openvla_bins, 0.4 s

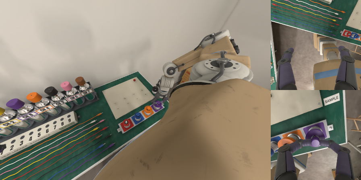R 177 102 693, 0 63 78, 98 -16 13, 18, tips 0 -18 129, 0 16 130. L -331 163 144, 0 64 77, 65 -59 48, 126, tips 0 75 146, 0 -74 147. Base. Head -49 51. Camera 663, 0 -63 -77

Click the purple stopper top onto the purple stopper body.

128 122 122 128 128 128 5 128 128 128 128 128 128 129 127 129 128 128 128 255 128 128 128 128 128 128 128 128 128 128 128
